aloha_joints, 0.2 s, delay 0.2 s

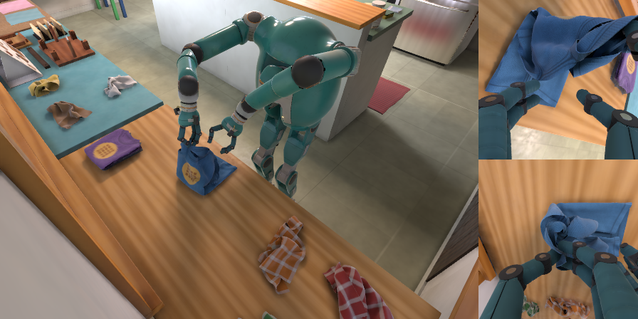R joints 82 32 -57 75 -110 84 50, 588 -41 967, 26 15 -95, -96 -7 -27, 0, tips 0 -5 142, 12 8 145, -12 7 144. L joints 115 34 -121 114 -142 41 79, 475 -9 905, 54 -29 -79, 36 -77 53, 50, tips 0 34 145, 12 -33 147, -12 -33 147. Torso joints 487. Base. Camera 1003 665 1761, -47 -48 -74, -71 70 0
[2.007, 0.598, -2.112, 1.991, -2.472, 0.711, 1.374, 0.40, 0.000, 0.034, 0.145, 0.012, -0.033, 0.147, -0.012, -0.033, 0.147, 1.432, 0.560, -0.990, 1.302, -1.923, 1.462, 0.875, 0.00, 0.000, -0.005, 0.142, 0.012, 0.008, 0.145, -0.012, 0.007, 0.144, 0.487, 0.000, 0.000, 0.000]

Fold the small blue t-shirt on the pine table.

[1.950, 0.533, -2.110, 1.959, -2.682, 0.821, 1.344, 0.43, 0.000, 0.036, 0.145, 0.012, -0.035, 0.147, -0.012, -0.035, 0.147, 1.432, 0.560, -0.990, 1.301, -1.923, 1.462, 0.875, 0.00, 0.000, 0.016, 0.129, 0.012, -0.010, 0.136, -0.012, -0.011, 0.135, 0.487, 0.000, 0.000, 0.000]
